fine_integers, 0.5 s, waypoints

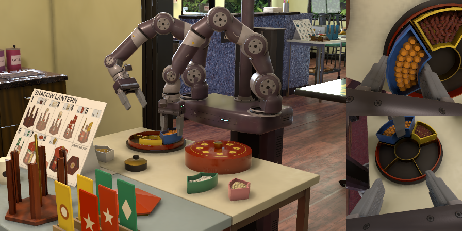R 315 -274 139, 2 69 -72, 100 -2 1, 75. L 314 -60 67, -2 1 -100, 27 -96 -1, 58. Base. Camera 1653 1325 583, -68 -70 -23, -72 70 0
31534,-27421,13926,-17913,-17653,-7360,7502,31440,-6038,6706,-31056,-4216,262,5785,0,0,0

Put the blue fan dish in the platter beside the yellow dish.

31522,-27425,13929,-17918,-17661,-7356,7502,31513,-6016,5470,-31057,-4216,257,4816,-17,21,0
